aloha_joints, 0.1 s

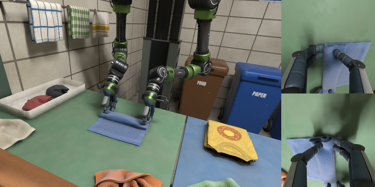R joints -27 -24 119 -27 -50 -144, 394 -119 827, 19 0 -98, -98 0 -19, 25, tips 0 -22 146, 12 20 146, -12 19 147. L joints -34 -23 118 -33 -53 -136, 387 92 826, 20 0 -98, 98 0 20, 25, tips 0 22 146, 12 -20 147, -12 -20 147. Torso joints 656. Base. Camera 1011 264 1273, -86 -29 -43, -36 93 8
[-0.587, -0.404, 2.061, -0.569, -0.932, -2.380, 0.20, 0.000, 0.022, 0.146, 0.012, -0.020, 0.147, -0.012, -0.020, 0.147, -0.471, -0.422, 2.077, -0.477, -0.878, -2.511, 0.20, 0.000, -0.022, 0.146, 0.012, 0.020, 0.146, -0.012, 0.019, 0.147, 0.656, 0.000, 0.000, 0.000]

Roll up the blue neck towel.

[-0.570, -0.389, 2.061, -0.533, -0.953, -2.421, 0.13, 0.000, 0.017, 0.146, 0.012, -0.014, 0.147, -0.012, -0.015, 0.147, -0.460, -0.407, 2.078, -0.452, -0.902, -2.541, 0.13, 0.000, -0.017, 0.146, 0.012, 0.015, 0.146, -0.012, 0.014, 0.147, 0.656, 0.000, 0.000, 0.000]
